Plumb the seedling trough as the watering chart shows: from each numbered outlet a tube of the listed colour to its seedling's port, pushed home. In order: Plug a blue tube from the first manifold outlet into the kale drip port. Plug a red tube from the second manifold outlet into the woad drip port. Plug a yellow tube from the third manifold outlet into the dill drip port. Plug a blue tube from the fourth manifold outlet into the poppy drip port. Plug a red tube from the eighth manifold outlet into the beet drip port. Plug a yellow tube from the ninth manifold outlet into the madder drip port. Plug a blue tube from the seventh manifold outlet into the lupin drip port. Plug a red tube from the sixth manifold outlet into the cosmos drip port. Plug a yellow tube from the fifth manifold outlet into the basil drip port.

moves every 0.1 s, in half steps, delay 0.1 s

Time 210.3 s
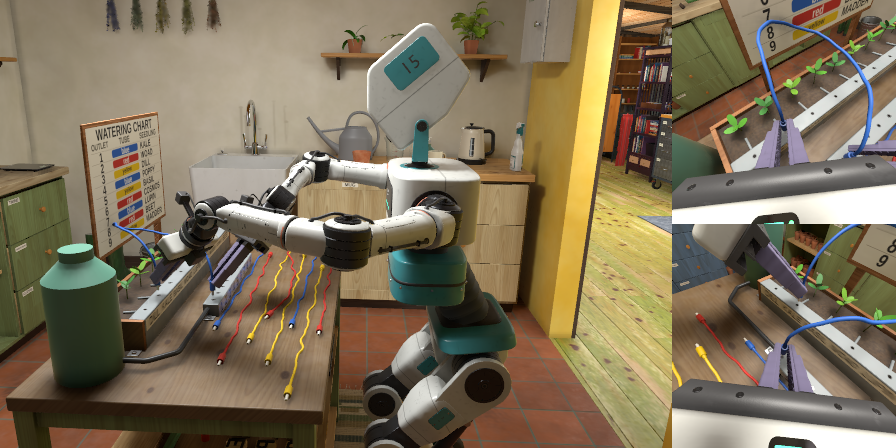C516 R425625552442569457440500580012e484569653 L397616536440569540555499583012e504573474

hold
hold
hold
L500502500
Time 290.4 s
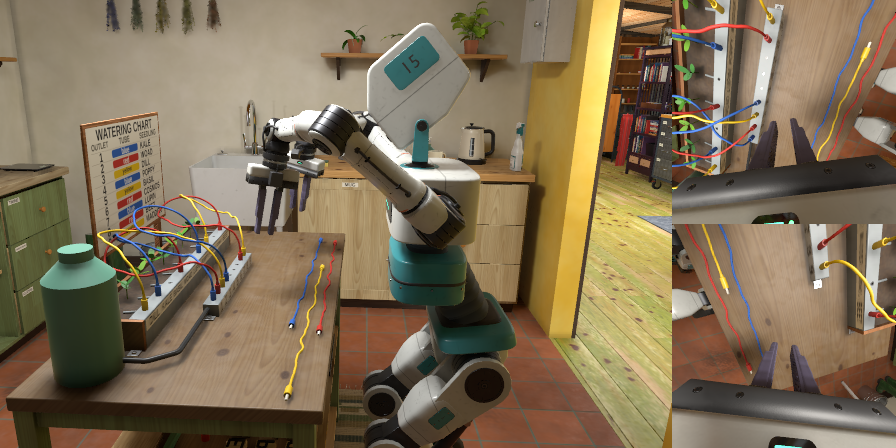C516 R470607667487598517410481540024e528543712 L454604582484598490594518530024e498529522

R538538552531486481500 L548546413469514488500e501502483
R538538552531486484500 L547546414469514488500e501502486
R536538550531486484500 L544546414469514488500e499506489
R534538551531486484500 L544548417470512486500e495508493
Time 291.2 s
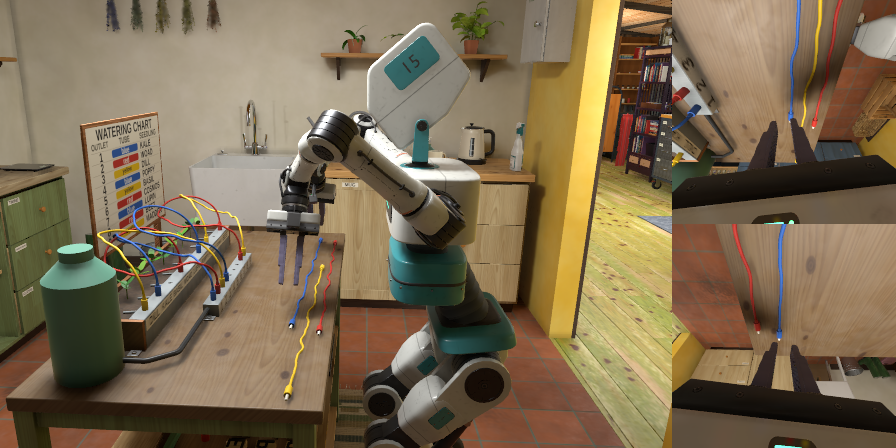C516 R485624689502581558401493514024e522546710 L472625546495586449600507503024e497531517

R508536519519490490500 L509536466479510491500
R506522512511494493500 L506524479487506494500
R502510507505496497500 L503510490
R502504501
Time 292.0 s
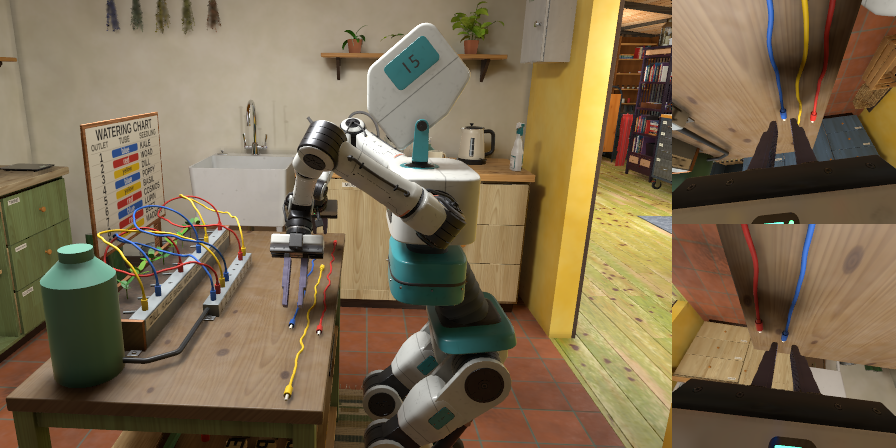C516 R487633694504571571400500505024e514549705 L475633538496577436600500495024e492536523

R500512503 L500512497500502500500
R501526508 L501526493500504500500e489520494
R501536511500498500500 L500536490500506500500e483532486
R501540514 L500536490e483532489
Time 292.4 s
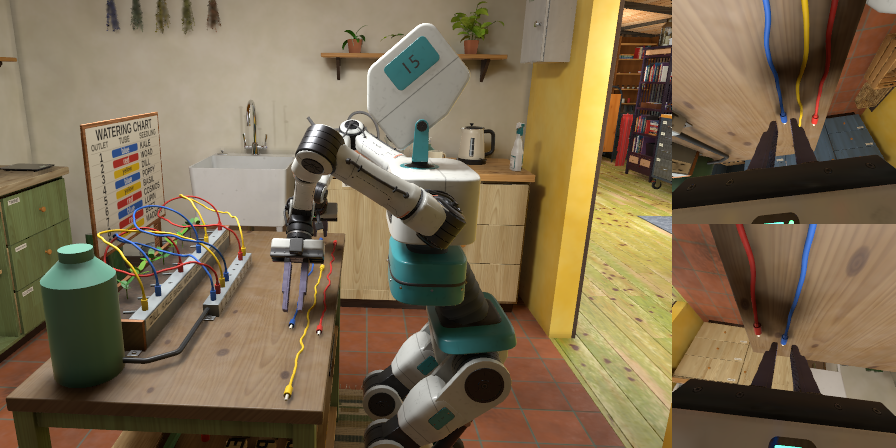C516 R487636695504571571400500505024e514550705 L475637537495577436600500493024e491538522

R501530511502498501500 L501528493500502500500
R501518506 L501518496
R500508503 L500508497
hold
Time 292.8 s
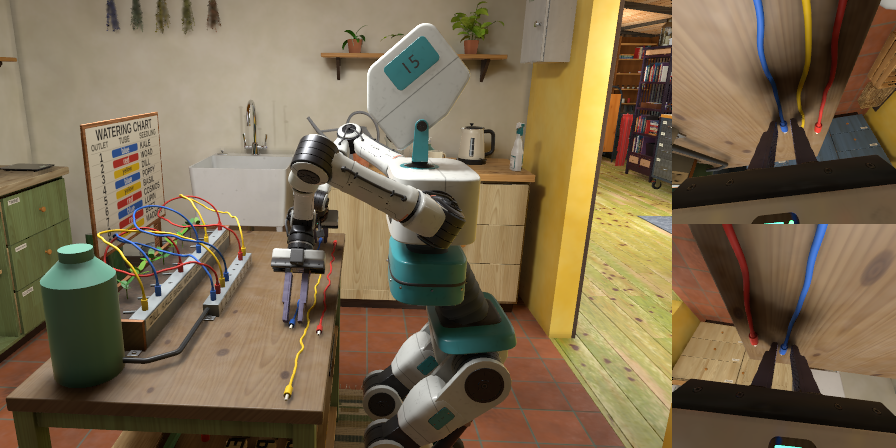C516 R487642697503570571400500504024e512553706 L475642535494577436600500491024e488543521

hold
R502502501498500499476 L500504497500500500476
hold
hold
R500502500500500500500
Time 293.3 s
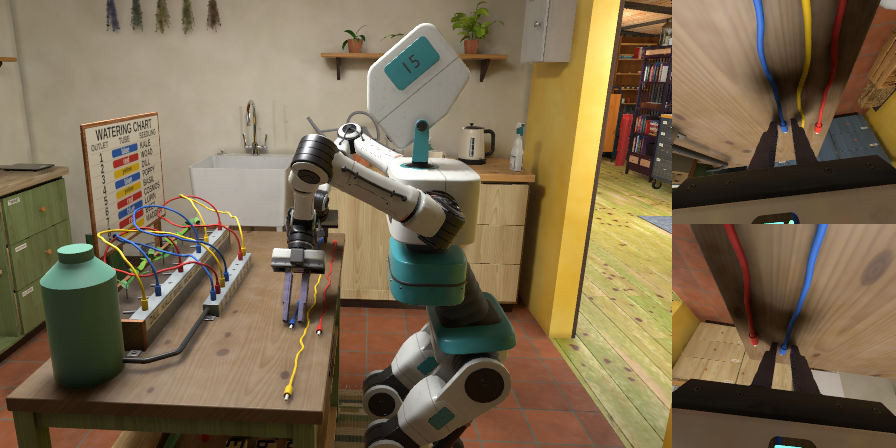C516 R487642697503570571400500504024e513553706 L475642535495577436600500491020e488543521

hold
hold
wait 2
R500492500 L498492499
R500480500 L498480499
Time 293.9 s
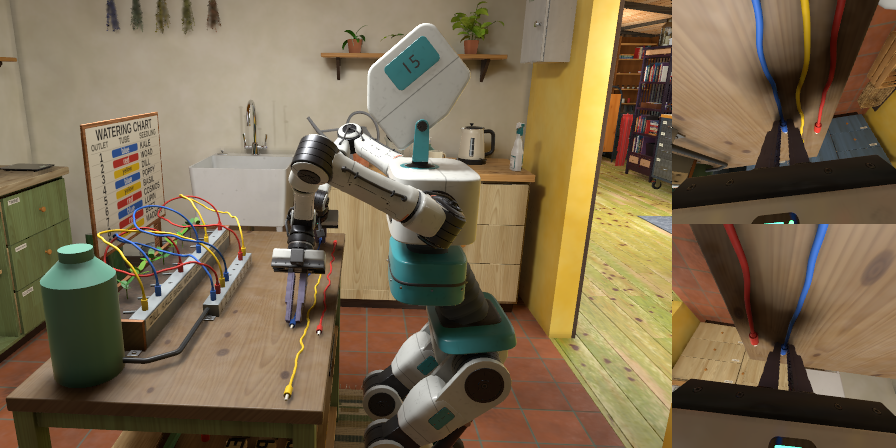C516 R487642697503570571400500504012e512553706 L475642535494577436600500491012e488543521

R500460500496502502500 L498458499502500501500
R497444497495502503500e534468512 L499442502506498502500
R495436493488504506500 L497436503513494506500
R493434489480508509500 L493434505521490509500
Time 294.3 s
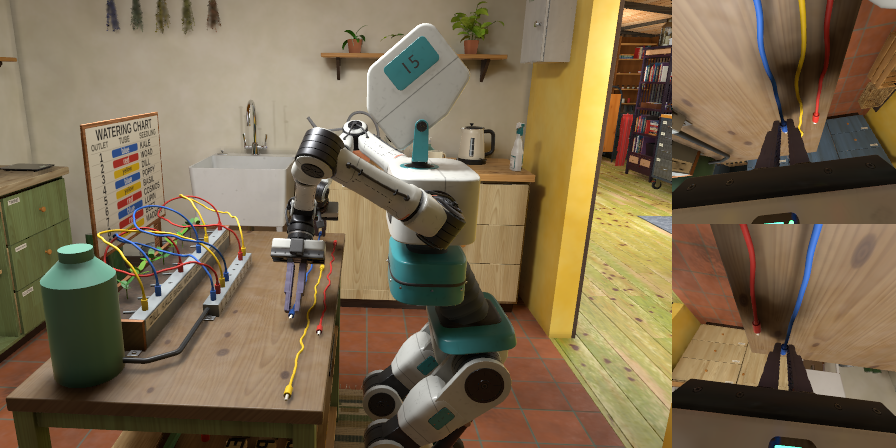C516 R487634697502572569400499505012e518549708 L475634535494578438600501492012e492539517

R489434488474512513500 L492434506528488510500e550466432
R486434486471512513500 L491434505530486511500e554472430
R487432484471512513500 L489434507531486512500e554482430
R487432484471512513500 L489432507531486512500e551490434
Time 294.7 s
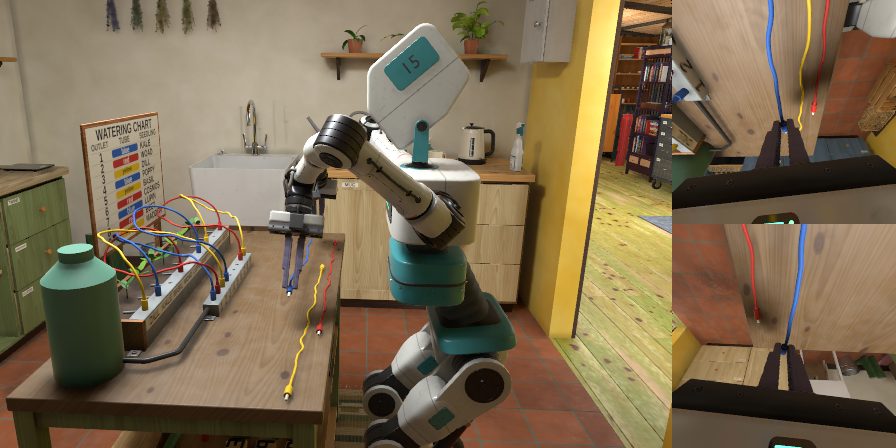C516 R485619694500584554401492513012e531547715 L473619537492588454599510501012e502531502

R484432485470512514500 L491432508531486512500e549496439
R484432485469512513500 L488432508531486512500e547500445
R485432483470512512500 L488432508531486512500
R485432483471514513500 L488432508531486512500
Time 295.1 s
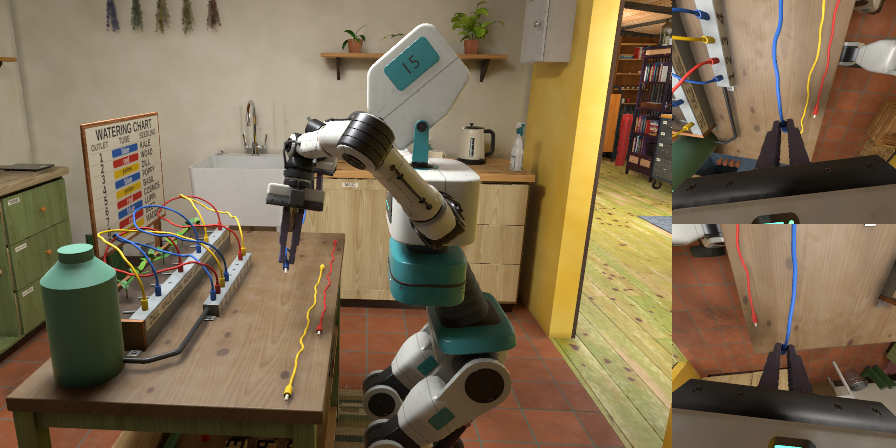C516 R482604690495594533404486524012e540548719 L471604538486596475597518515012e514530489

R484432485470514514500 L489432507531486512500
R484432485470512514500 L488432508531486512500
R481438482470512514500e514494501 L481436510531484512500e532508470
R474446479471514513500 L474446510530484511500e526508477
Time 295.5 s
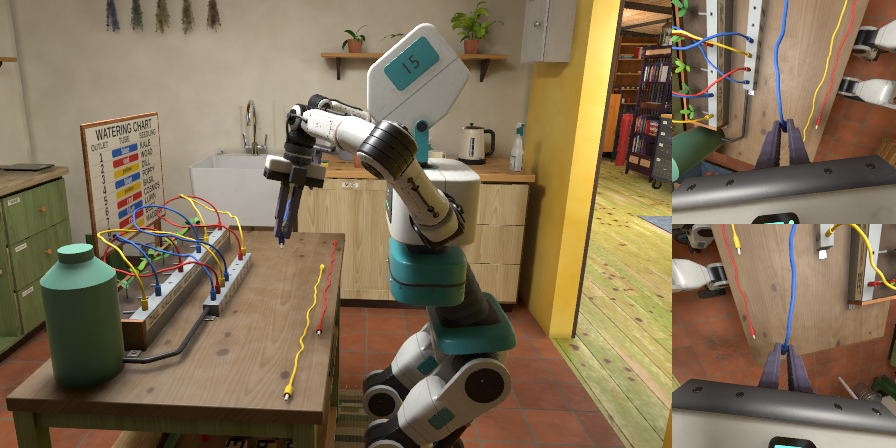C516 R478589687487598512409484537012e544549720 L468589540478598497593521530012e522533479

R463466475471516510500 L460466514530482511500e511514483
R454484471471518510500 L445484517529480508500e496516489
R447496467471520510500 L435496519529478506500e488516493
R444502465471520510500 L432502520529478506500e485516496
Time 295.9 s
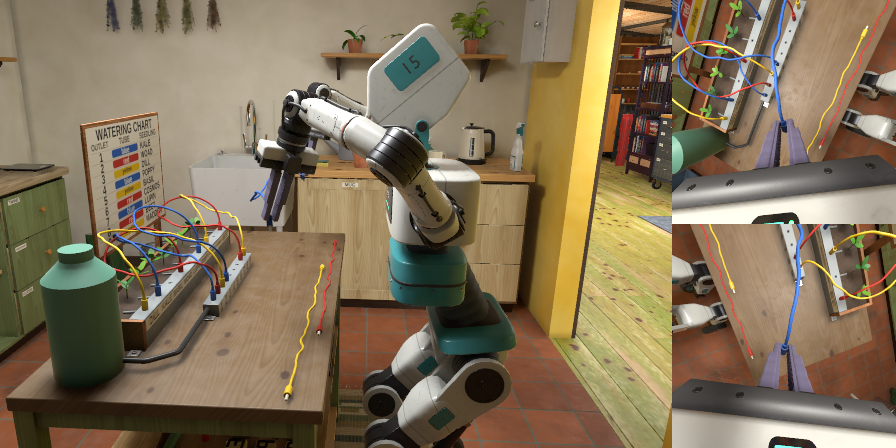C516 R471581681479597492415486551012e544547720 L460581543470594515586519547012e524535475

R444504465472520509500 L431504518529478508500e485518496
R444504465470520509500 L428502519529476508500e485518496
R444502465470520509500 L431502518529476506500e484514500
R444502465471520510500 L431502521529478506500e484514500
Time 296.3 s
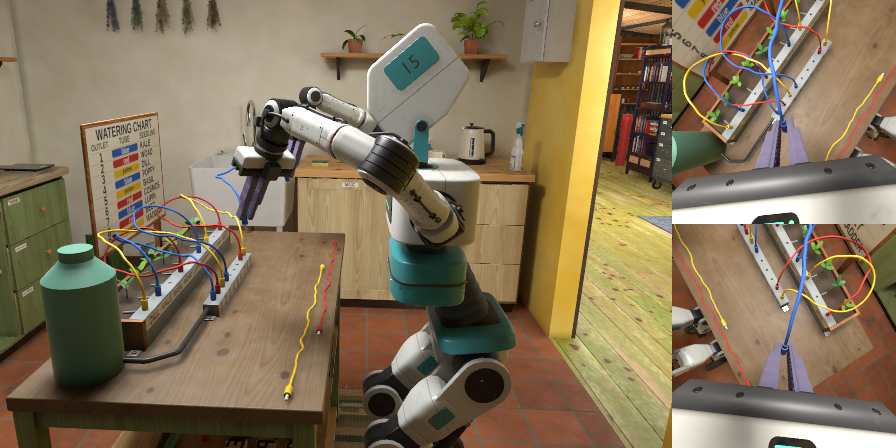C516 R458581674471592475425494566012e541548720 L444581547463588529575510565012e521539475

R443502462474520510500 L430502523528478507500e482512503
R446504456475520508500 L433504528525478507500e480508509
R453508441478518508500 L438504545521480506500e472500521
R461510424482516509500 L442502561518482507500e465490536
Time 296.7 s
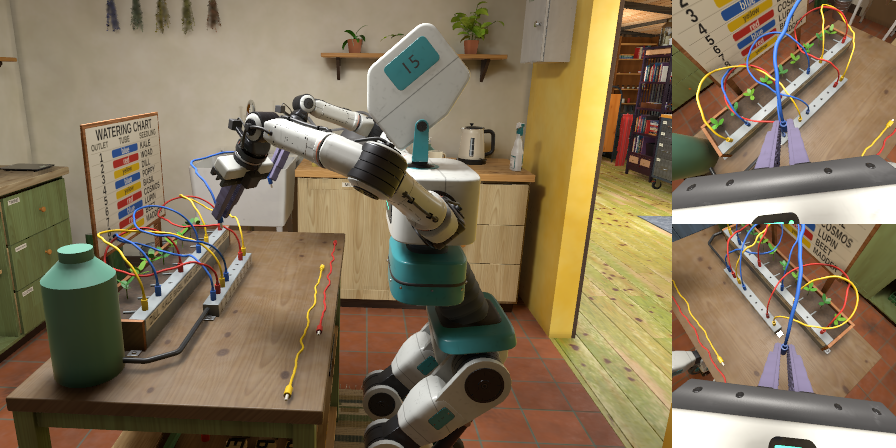C516 R446582665461584463436504577012e538549719 L429582552454579539563498578012e516541477

R468512409487514507500 L445502577513484506500e461480551
R471514402489512507500 L449506585511484506500e458476564
R473516400491512505500 L449506588509484508500e458478571
R474516399491514505500 L451506589509484505500e458482577
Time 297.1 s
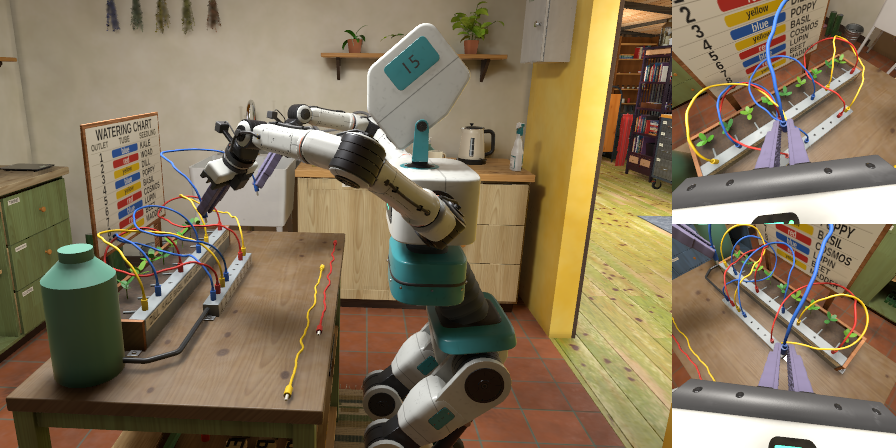C516 R438585646452578459445510583012e532546715 L417583568446573541552491585012e507537488

R472516398491514508500 L451504589509484505500e462484582
R474518402491512508500 L451508586508486506500e466488583
R479526415493510505500 L459516572506488508500e473494574
R482536436498508506500 L467524556505490507500e479500560
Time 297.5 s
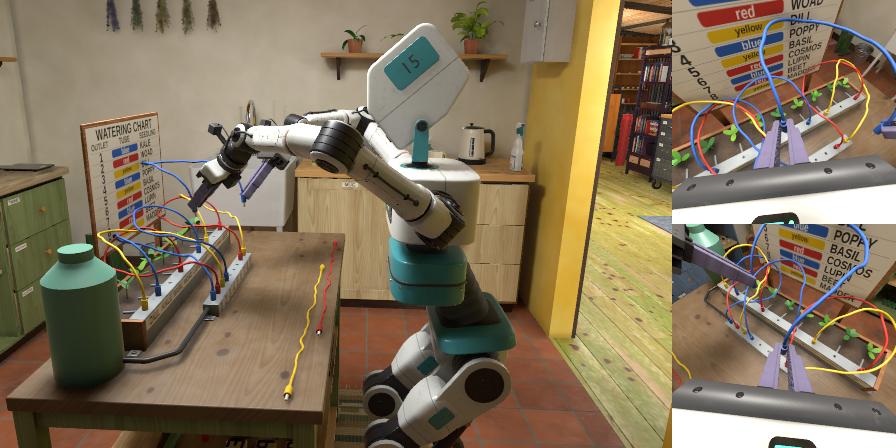C516 R432588624445573459453513587012e523538705 L406584587439569539543487590012e498534506

R489550463502504507500 L479538532499494507500e487502541
R494560485504500508500e475516493 L490550515497498507500e491502524
R497568495505500507500e473534504 L496558505495500506500e488514508
R496570499506500505500e471538504 L499562502493500505500e480530499
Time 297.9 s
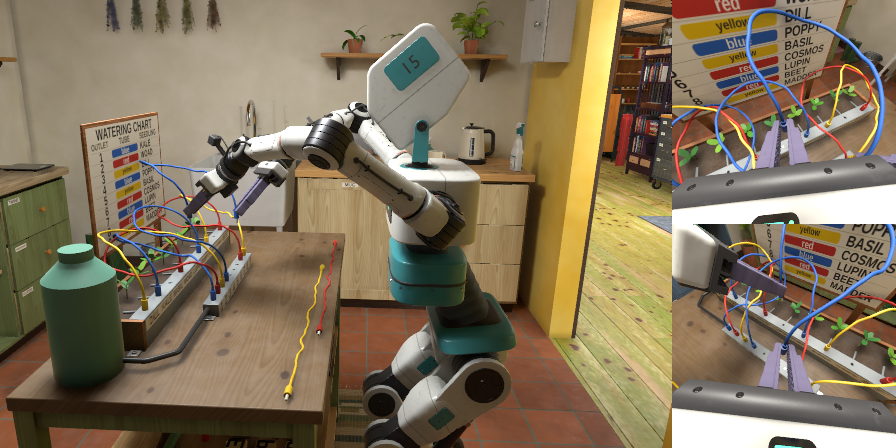C516 R430599615440570462456511589012e516536698 L401592595433565536539489592012e495535515

R497570500508500506500e474532500 L497562500492500506500e478534498
R499568502508500506500 L497560500494502508500e482528503
R499566502508500506500 L499558502495502506500e483530502
R497562500506500505500 L500552500495500506500e480536499
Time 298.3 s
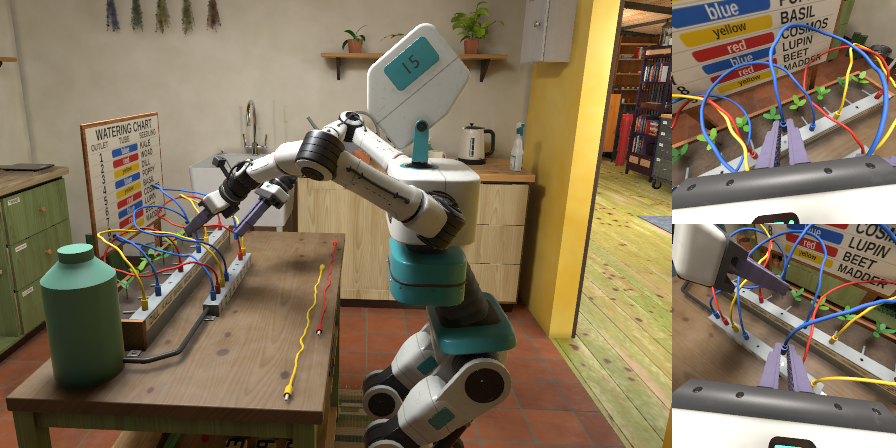C516 R429614615437569465456505590012e511543698 L400606595431564533540495592012e491541516

R497548500505500504500 L498540499496500505500
R499530502 L497526500497500503500
R500512500502500501500 L500512500
hold
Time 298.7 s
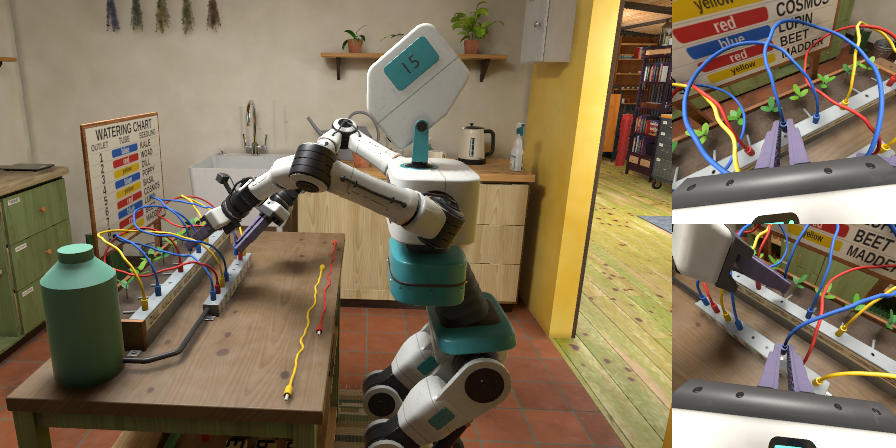C516 R428625615435569467456500590012e506549697 L400615595428562532540499592012e488547516

hold
R502500501
hold
hold
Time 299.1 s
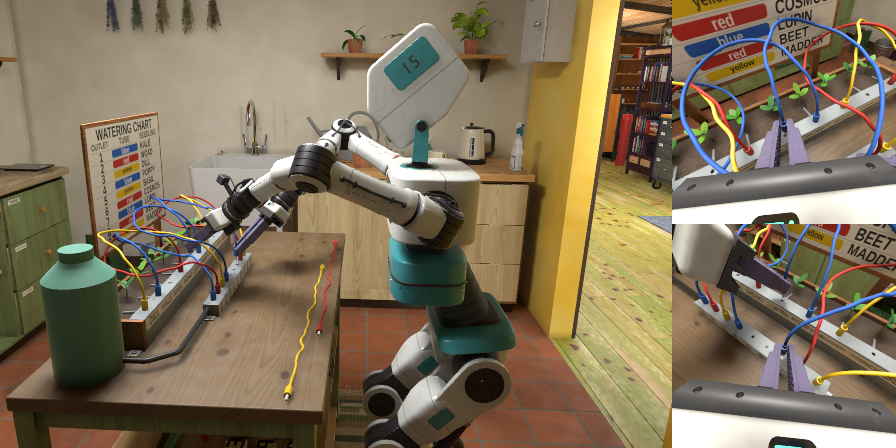C516 R428625615435569468456500590012e506549697 L400615596428562531540500592012e488547516

R500510500501498498500 L498508496
R502518501 L498518496497500500500
R502520501 L498520496
R502514501 L500514500500498500500
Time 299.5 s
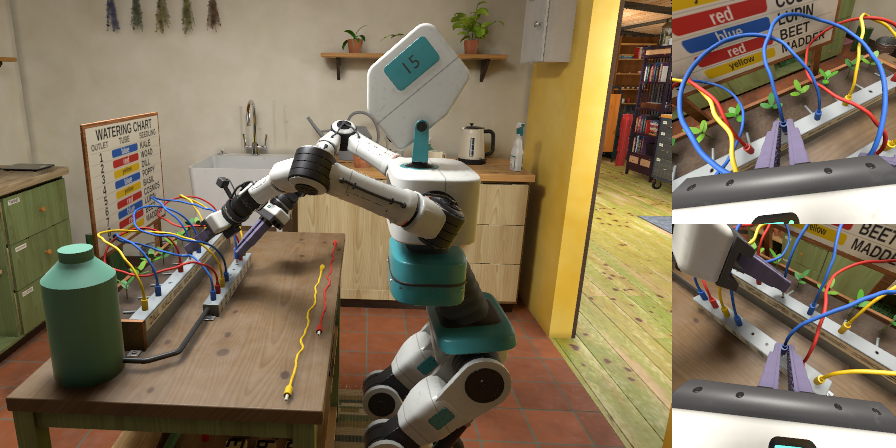C516 R429628615436570468455500589012e506550697 L400618595428563531540501592012e487548516

R500512500 L500514500
R500512500 L500514500500500500500
R499510502 L500510500
hold
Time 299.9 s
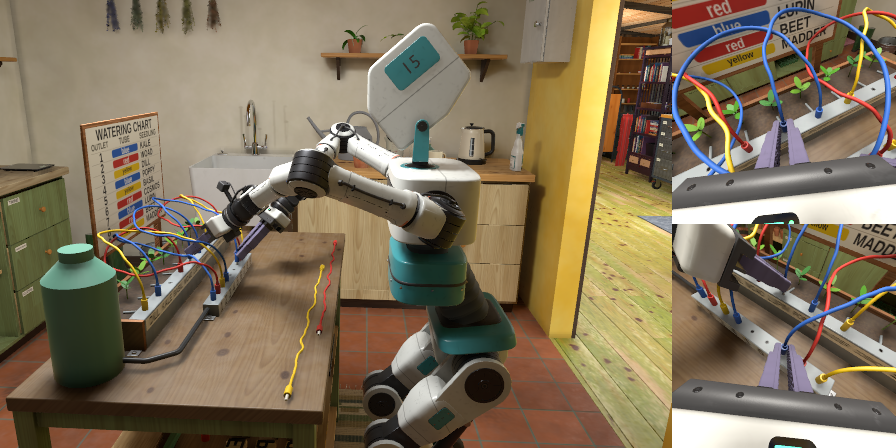C516 R429629615435569467455500589012e505552697 L400620595428562531539500592012e486550516

hold
R502522501 L501522498
R503534503 L503536497
R505538504 L505540497
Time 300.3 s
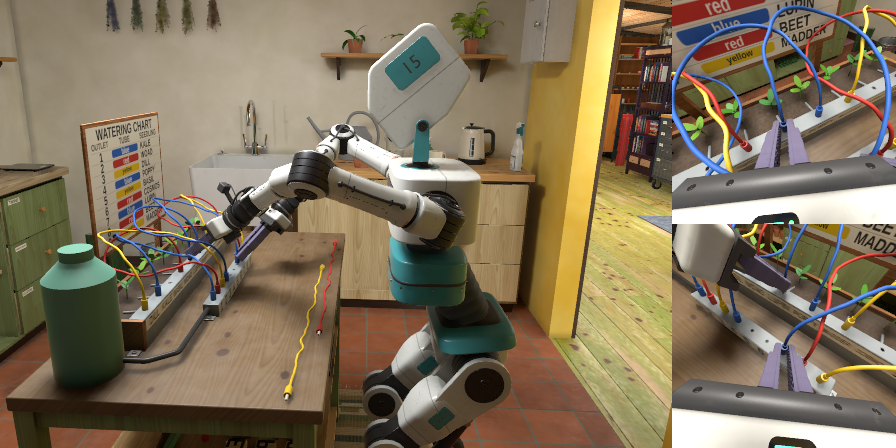C516 R429631615435568467455499589012e505553697 L400621595427561531539500592012e486550516

R506542505 L505544497
R500544503 L500548497e494510511
R497542500 L497542500
R499530502 L498530499
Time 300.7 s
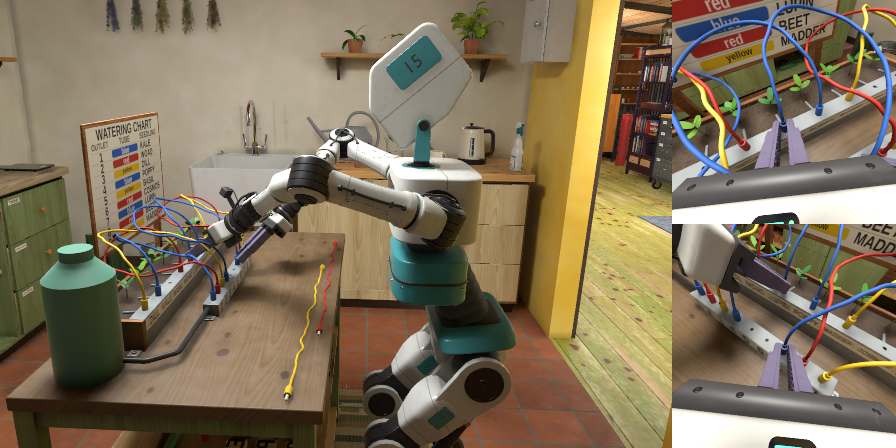C516 R429632615433566466455499589012e504557699 L400622595426559531539501592012e485553515

R502516504e500480487 L501516498
R502504504 L503506497
R503498503 L503498497
hold
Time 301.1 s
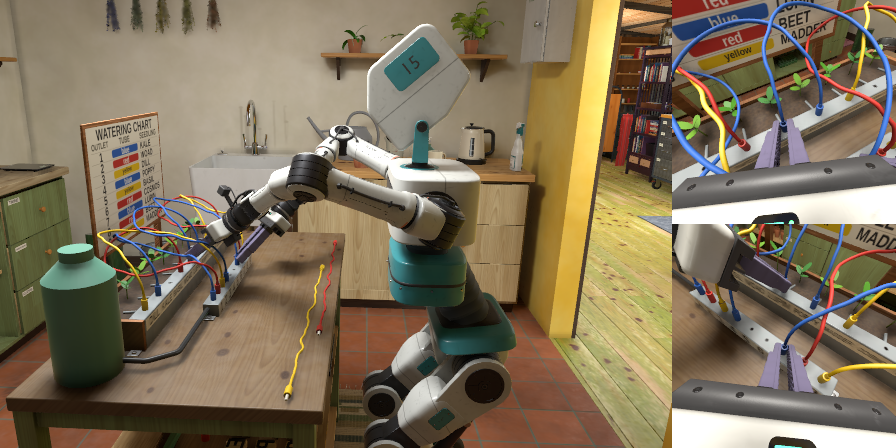C516 R429632615435569467454500589012e504554698 L400622595428562531540500592012e486551516

R500502503 L500502497
hold
hold
hold
R500502503501500498512 L501502498498500499512
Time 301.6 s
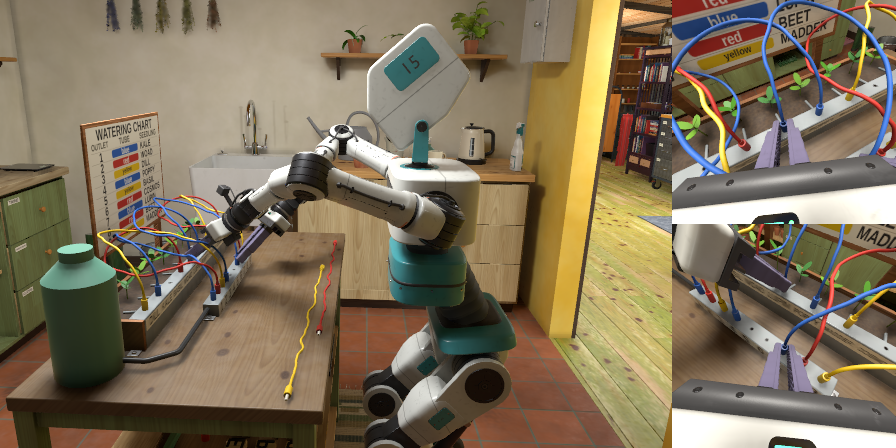C516 R429632615436569467455500589012e504553697 L400622595428562531540500592012e486551516

hold
hold
hold
hold
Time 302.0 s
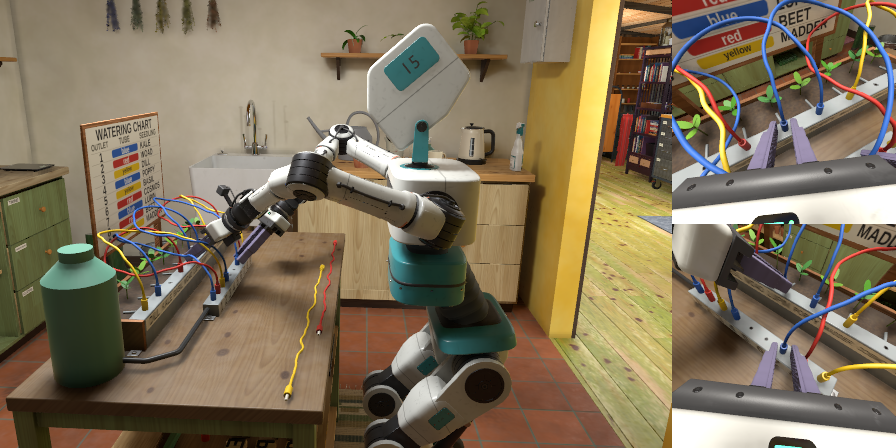C516 R429632615436570467454500589024e504553697 L400623595428563531540500592024e486551516

L500500500
R504496501 L504494498
R512486504503500500500e508502512 L512482494
R521474509505498497500e514496514 L519460492494504498500
R526468513508496494500 L524436489488508493500
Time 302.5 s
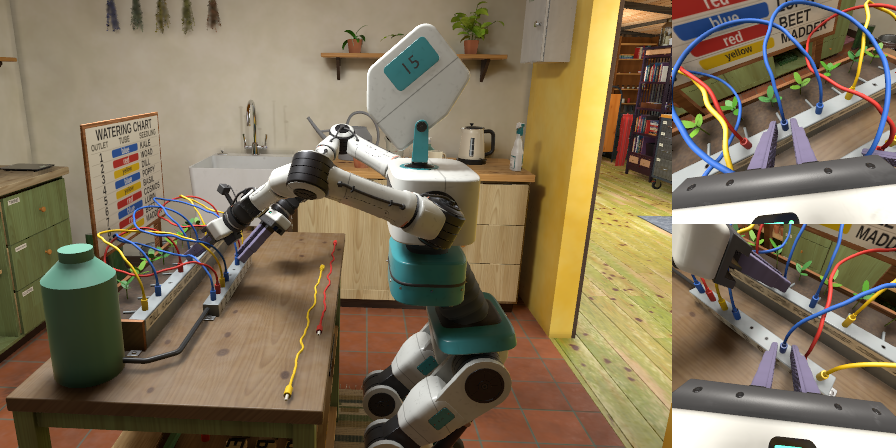C516 R430631616436570468454499589024e505553698 L401621594428563530540501592024e487550515

R526466513509494492500 L524418489483510489500
R522470510509494492500 L522410492480512486500
R520474511512494492500 L522412492479514485500
R520474514513494490500 L527418489477514487500e518472507
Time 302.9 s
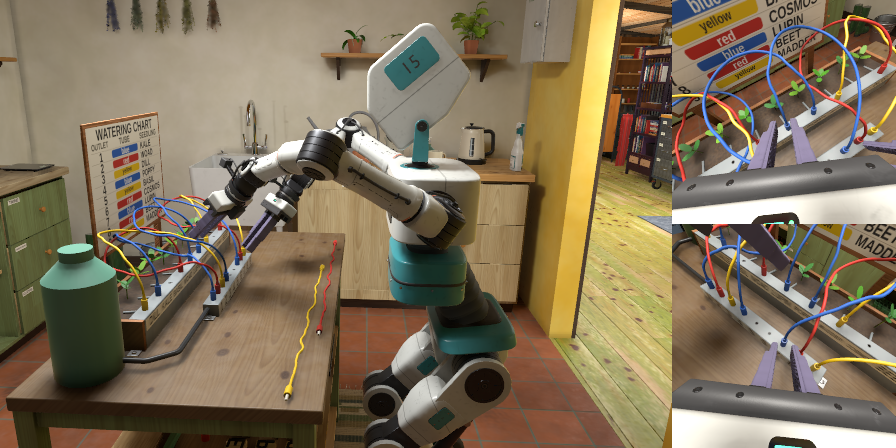C516 R435624618441575470451496587024e510547700 L406604592435571528546508588024e492539514

R530472520517492488500 L541440482476516485500e519472502
R544468528520490485500 L560468474477516484500e519476492
R555468534522488482500 L573492464477514484500e522480479
R561468539526486480500 L582508459476516485500e524482473
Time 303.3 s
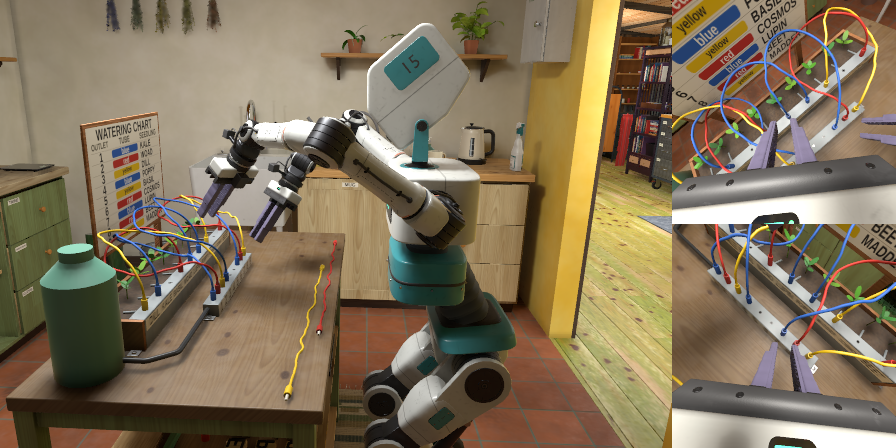C516 R442617623449583477445490583024e515541700 L415591588447582522558517580024e496533513

R564466545526486480500 L588514458476516485500e524484471
R564464545528486479500 L589516457476514485500e524484473
R564466545528486479500 L588516455476514485500e525486476
R564464545528486479500 L588518455477514484500e523488478
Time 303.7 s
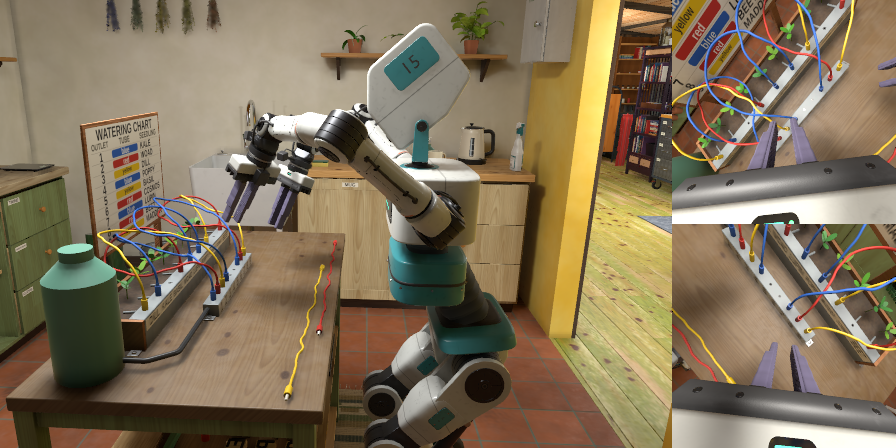C516 R456610632464593489435484574024e521536701 L434593579457590512569523569024e502529507

R562470548528486479500 L585520456477514484500e521490481
R559480551528486479500 L579522453474516484500e515492484
R553498556526486480500 L572530450473516483500e510496488
R546516558526488480500 L564538449473516483500e505500491
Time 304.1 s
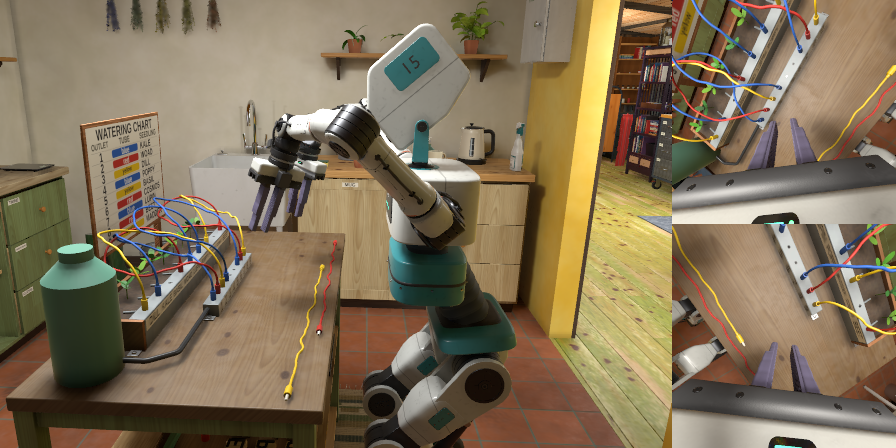C516 R470603642479598505424481562024e525532701 L453597569468595500579526556024e507527502

R544530559526488480500 L557542449473516483500e499502494
R543534561526488480500 L556544447474516481500e498502499
R542534563525488482500 L554544446474516481500
R540534561527486483500 L553542448473518483500
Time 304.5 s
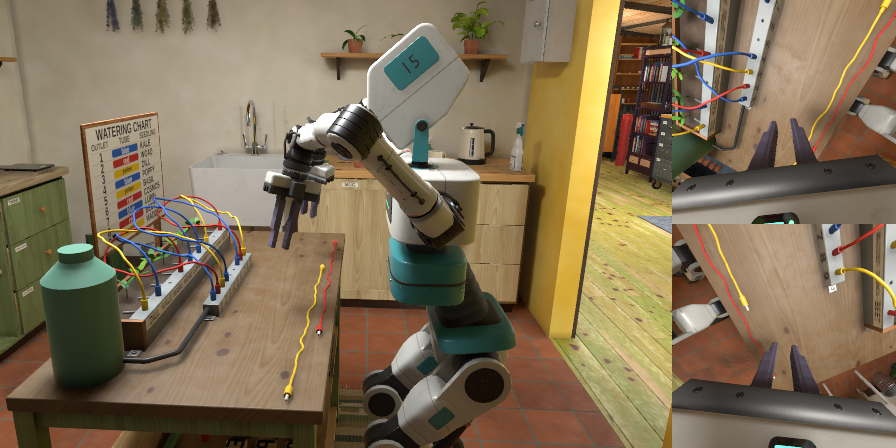C516 R480608655492597522416482551024e526532702 L466605558479597484588525540024e508527500

R542534560525486482500e496504499 L553542448473518483500
R542532560526488480500 L554542446471516482500
R542532560525488482500 L553542448473516483500
R539534557525486482500 L549540449473518483500
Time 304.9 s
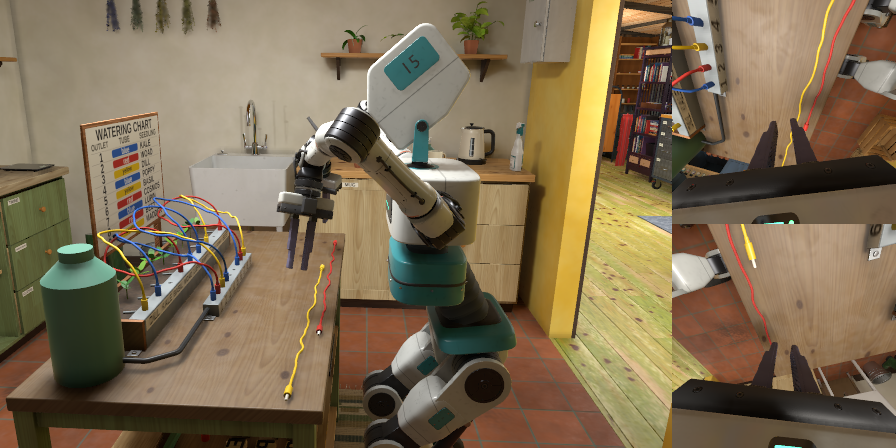C516 R489616668502592540409485538024e525534703 L478614546488593466595520523024e506528500

R534536553525486482500 L543542453473518483500
R528540548525488482500 L534544458473516483500e474508535
R520542542525488482500 L526546465473516483500
R515542535524486483500 L518544471474516484500
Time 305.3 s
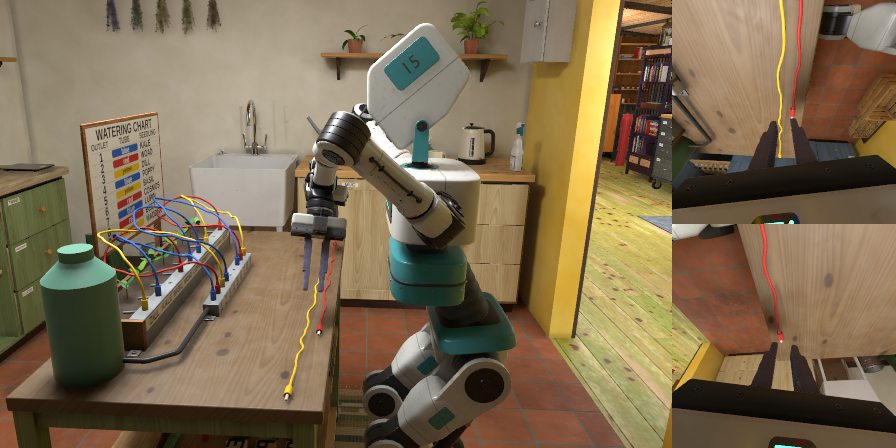C516 R497624680509582557404492527024e521537703 L488624536494586449599511506024e502531505

R511536527520488485500e460512470 L513536477480514486500
R508526519513494490500e472508477 L508526484486510491500
R504514511507496495500 L506514489494504495500
R502506504 L503506497497502497500
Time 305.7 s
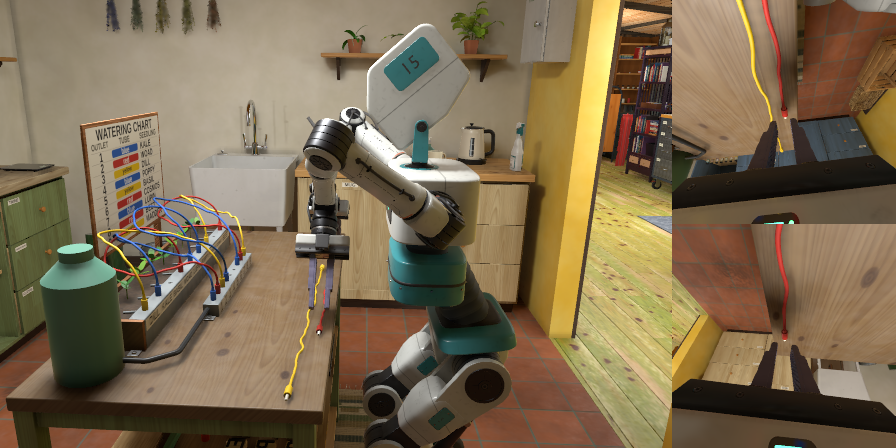C516 R499632686513571569402500518024e512540697 L491632530496577436600501495024e495535513

hold
hold
hold
R502514504 L500512497
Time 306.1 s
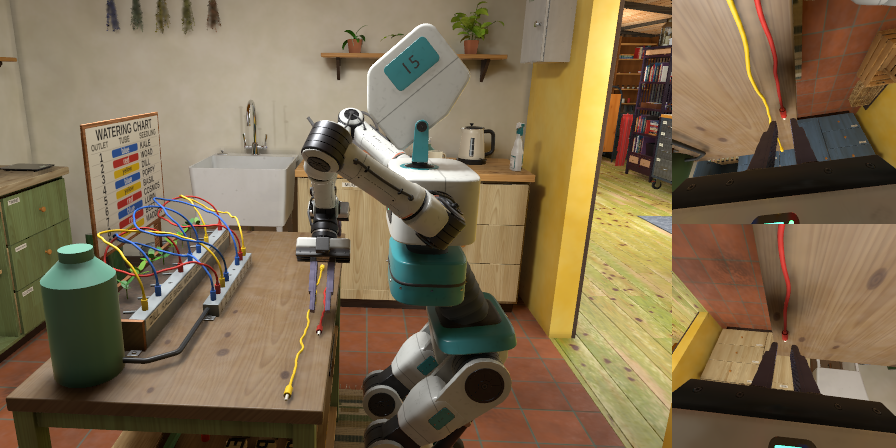C516 R500632687513570570402500517024e512540696 L491633530496576435600500494024e495536514

R504528508e490526510 L499526494502500501500
R504538511e488542521 L502536491
R504540511e489538517 L502540491
R502532510 L501532493
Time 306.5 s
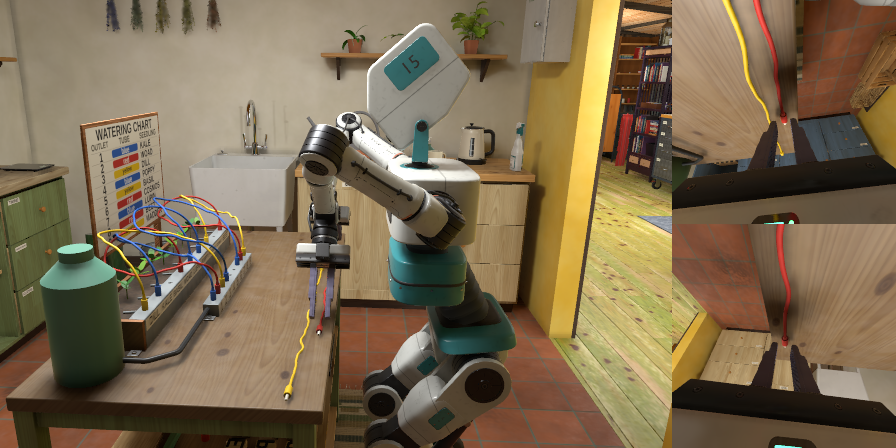C516 R500638688513571570402500517024e510545699 L491638529496576436600500494024e493538514

R501518506 L499518494502502501500
R500508503499498502500 L500508497
hold
hold
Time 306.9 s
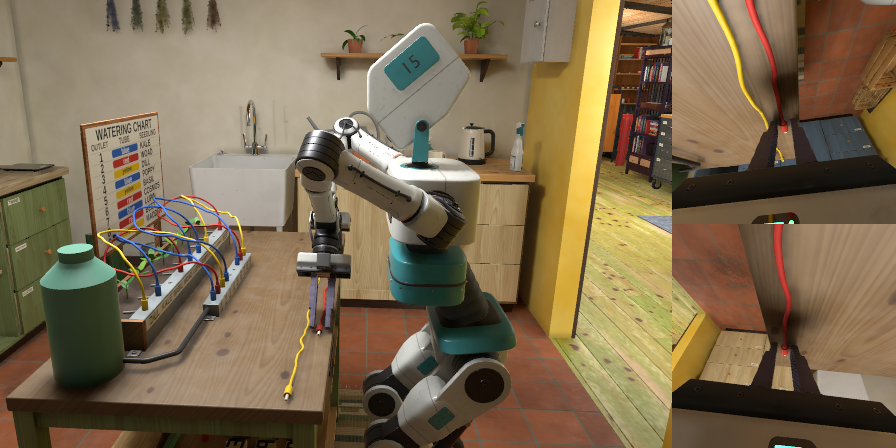C516 R501642690512570570401500517024e509548700 L491642528495577436600501493024e491541515

R502504501500500500476 L501502498501500498476
hold
hold
hold
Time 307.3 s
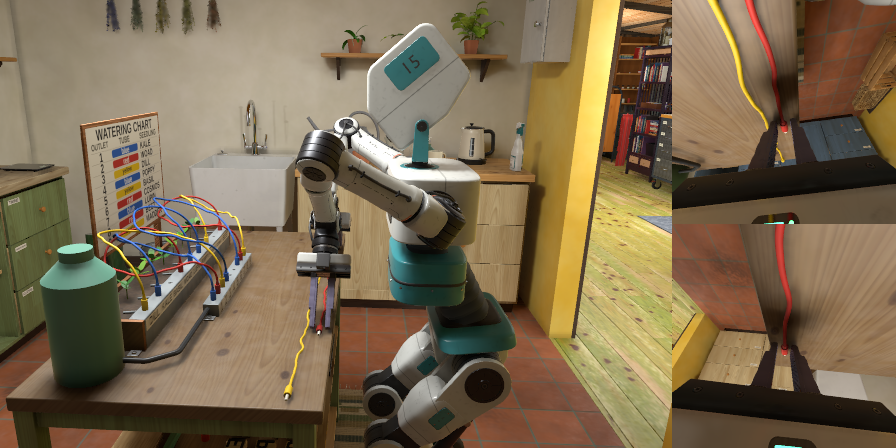C516 R501642690511570570401500517024e509548700 L491642528495577437600501493024e491541514

hold
L497502500
hold
hold
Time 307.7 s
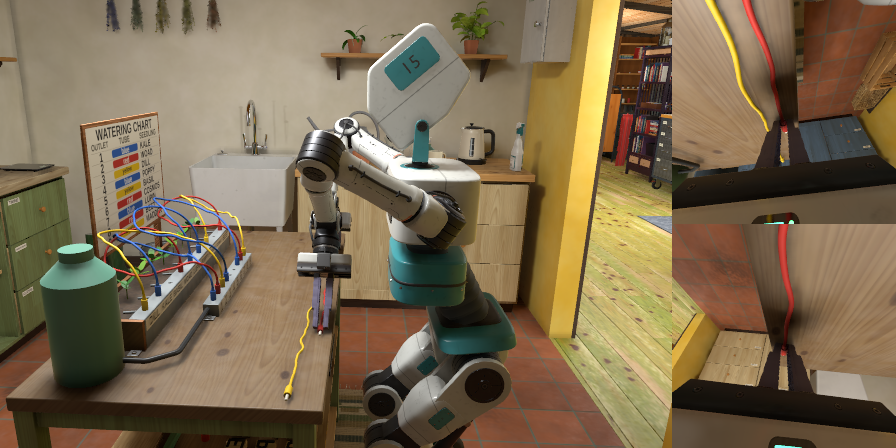C516 R501642690512571570401500517012e509548700 L491642528495577436600500493012e491541514

R497494503 L497492500
R497480503 L497478500
R497458500497502500500 L499458502502498501500
R497442497495502503500 L497442503506496502500
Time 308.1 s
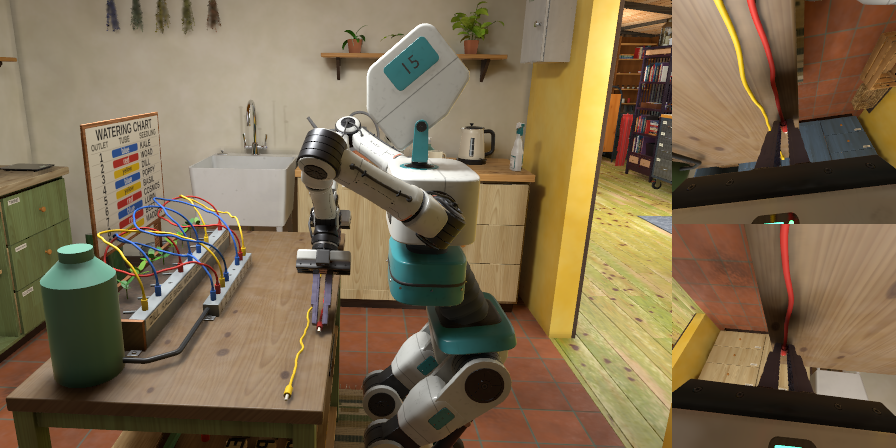C516 R501639690512571569401500517012e510547700 L491639528495577437600501493012e492539513

R491434498488504508500 L492434506513494503500e547460448
R485432496480506512500 L486430511523492503500e557464433
R480430496473508517500 L480428515529490506500
R478428495472510519500 L479430516532490508500
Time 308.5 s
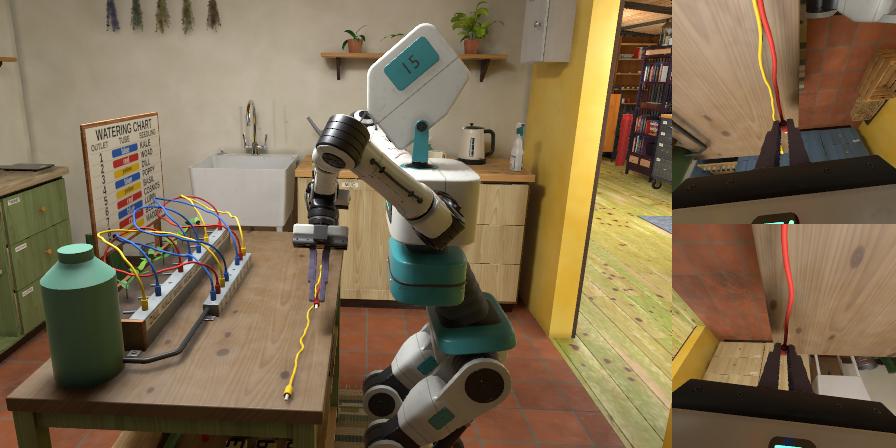C516 R498624689508580559402495521012e524542708 L489624530496585448600504499012e502532502

R478428495470510517500 L479430519532490508500
R475428495470510517500e557534538 L478428518532488508500
R475428495471510520500 L476428519533488507500
R475428495471510520500 L476428519535490508500e544508456
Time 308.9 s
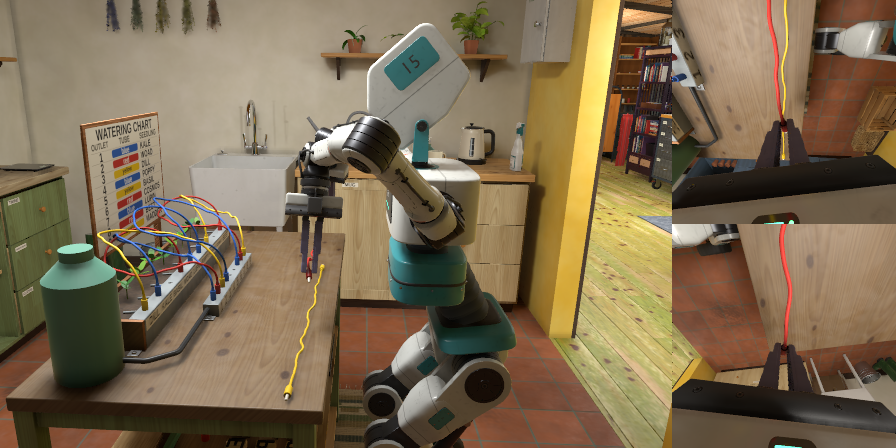C516 R493608688499592539406487530012e540547718 L484608534494595471599509509012e515531486

R474426494472508519500 L478428518534488509500e540506463
R474426494470508517500e518520512 L476426519534488509500e532510470
R474428494469510519500 L475426521533490507500e526512475
R471432494469510519500 L472430521533490507500e519512480
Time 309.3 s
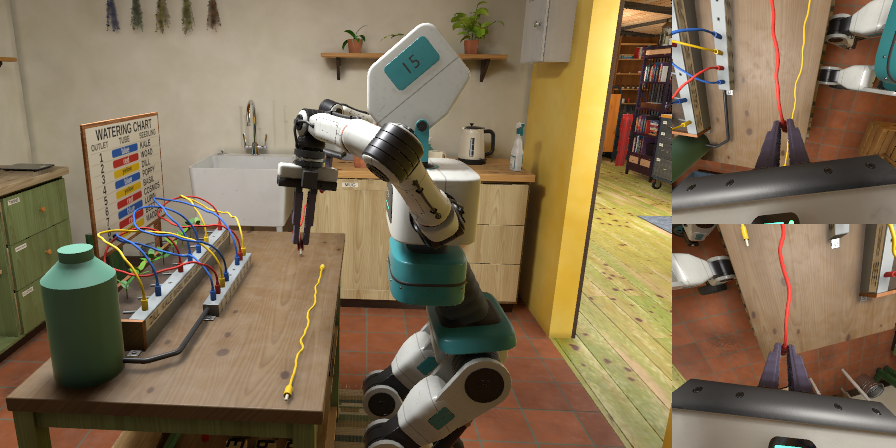C516 R487592687488598517410482540012e547551722 L479592538489599496597512520012e523533477

R458444492470512517500 L466444526533486507500
R444460490470514514500 L456460531533484507500
R428482490470516512500 L446482538532484505500
R415496490470520509500 L436496544532482505500
